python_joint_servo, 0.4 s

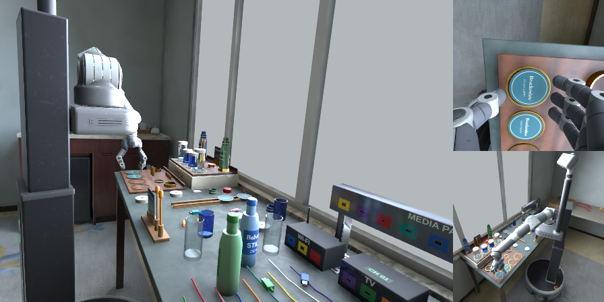R joints -82 72 -36 79 36 52 29, 389 542 55, 3 -1 -100, 98 -22 3, 74, tips 0 -50 176, 30 47 178, 0 48 178, -30 47 178. Torso joints 877. Base. Camera -201 -937 421, 66 73 -15, 75 -66 8
arm.servo_j([-1.431, 1.263, -0.621, 1.374, 0.627, 0.899, 0.508])
arm.gripper.move(0.074)
arm.move_thumb(0.000, -0.050, 0.176)
arm.move_index(0.030, 0.047, 0.178)
arm.move_middle(0.000, 0.048, 0.178)
arm.move_ring(-0.030, 0.047, 0.178)
torso.move(0.877)
base.move(0.000, 0.000, 0.000)

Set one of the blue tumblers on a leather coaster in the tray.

arm.servo_j([-1.396, 1.065, -0.594, 1.647, 0.623, 0.795, 0.263])
arm.gripper.move(0.070)
arm.move_thumb(0.000, -0.048, 0.176)
arm.move_index(0.030, 0.045, 0.178)
arm.move_middle(0.000, 0.045, 0.178)
arm.move_ring(-0.030, 0.045, 0.178)
